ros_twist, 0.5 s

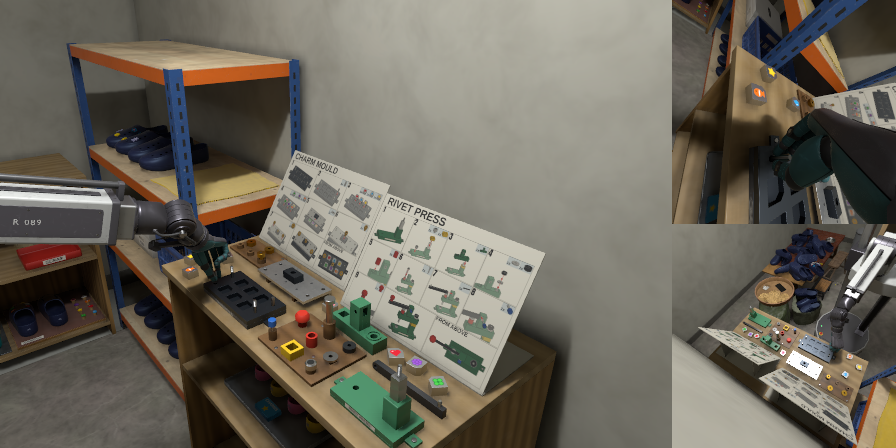R 618 62 48, 20 -19 -96, 55 84 -5, 2, tips 15 38 122, 24 55 121, 7 56 123, -8 31 78, -18 32 70. Base. Camera 249 -1068 704, 50 76 -40, 84 -55 1

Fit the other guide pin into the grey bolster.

twist: {linear: {x: -0.001, y: 0.000, z: -0.006}, angular: {x: 0.00, y: 0.00, z: 0.00}}
gripper: {position: 0.001}
thumb: {thumb_x: 0.001, thumb_y: 0.002, thumb_z: -0.001}
index: {index_x: -0.004, index_y: -0.015, index_z: -0.006}
middle: {middle_x: 0.000, middle_y: 0.000, middle_z: 0.000}
ring: {ring_x: 0.000, ring_y: 0.000, ring_z: 0.000}
little: {little_x: 0.000, little_y: 0.000, little_z: 0.000}
cmd_vel: {linear: {x: 0.000, y: 0.000}, angular: {z: 0.000}}
